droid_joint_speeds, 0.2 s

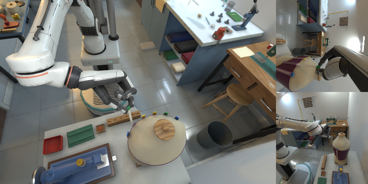R joints 5 32 64 -88 -104 56, 744 169 448, 58 48 -66, -63 78 2, 0, tips 30 54 177, 32 88 178, 9 62 106, -14 57 94, -30 54 89. Torso joints 509. Camera 949 143 881, -52 15 -84, 17 98 7

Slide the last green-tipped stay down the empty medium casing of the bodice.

[-0.03, 0.01, 0.00, -0.02, 0.04, -0.01, 1.00, 0.000, 0.000, 0.000, 0.000, 0.000, 0.000, 0.000, 0.000, 0.000, 0.000, 0.000, 0.000, 0.000, 0.000, 0.000, 0.000]
